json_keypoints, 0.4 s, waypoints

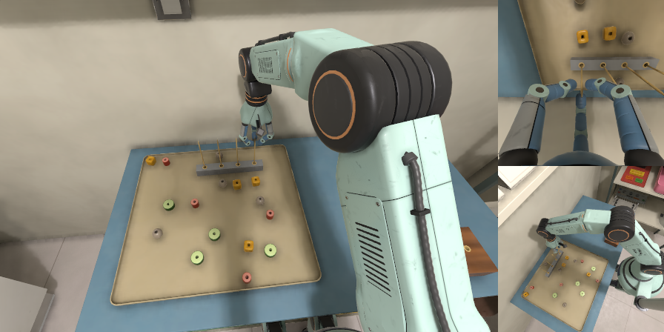R 556 123 954, 0 0 -100, 51 86 0, 16, tips 0 -16 146, 14 8 146, -14 8 146. Base. Camera 49 201 1469, 61 -7 -79, -11 -99 0
{"arm": {"points": [555.8, 123.3, 1073.9, 546.3, 107.3, 954.0, 565.0, 138.6, 953.9], "thumb": [0.0, -16.2, 145.9], "index": [13.8, 8.2, 146.1], "middle": [-14.3, 8.1, 145.7]}, "base": [0.0, 0.0, 0.000]}

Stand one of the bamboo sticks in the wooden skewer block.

{"arm": {"points": [555.1, 122.9, 1027.6, 547.8, 111.3, 907.6, 562.0, 134.9, 907.6], "thumb": [0.0, -12.1, 146.9], "index": [10.4, 5.9, 146.9], "middle": [-10.4, 5.6, 146.9]}, "base": [-0.1, -0.2, 0.000]}
